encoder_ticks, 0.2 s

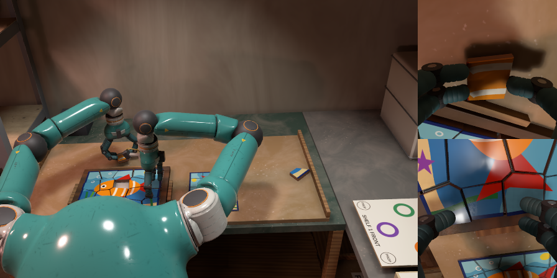R joints 117 61 -57 125 -77 101 -76, 405 -95 70, 1 2 -100, 98 -19 0, 66, tips 0 -42 143, 12 41 144, -12 41 143. L joints 124 35 -67 63 -91 99 -20, 624 26 41, -1 -1 -100, 27 -96 1, 34, tips 0 27 130, 12 -25 131, -12 -25 131. Torso joints 266. Base. Camera -623 -215 900, 84 -5 -55, -9 -100 -4
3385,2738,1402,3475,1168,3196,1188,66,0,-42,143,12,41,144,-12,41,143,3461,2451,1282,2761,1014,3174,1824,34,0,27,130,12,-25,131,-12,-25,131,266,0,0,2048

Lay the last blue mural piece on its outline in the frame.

3374,2784,1406,3489,1173,3190,1306,69,0,-43,143,12,43,145,-12,43,145,3476,2451,1287,2755,1021,3189,1809,20,0,16,125,12,-16,128,-12,-16,127,266,0,0,2048
